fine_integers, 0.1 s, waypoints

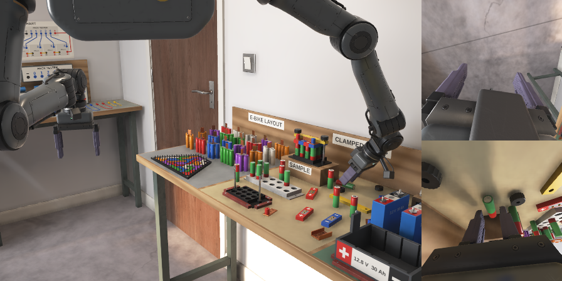R 236 -671 34, 51 28 -82, -48 88 0, 32. L 261 187 184, 0 0 -100, 0 -100 0, 94. Base. Camera -907 2 523, 95 -17 -27, -18 -98 -2
23649,-67103,3355,-6255,24581,1979,3190,26085,18699,18429,-31408,2,1,9400,0,0,0

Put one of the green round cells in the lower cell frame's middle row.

23710,-67175,2325,-6263,24758,1917,3190,26066,18670,18454,-31416,1,-1,9400,7,-3,1
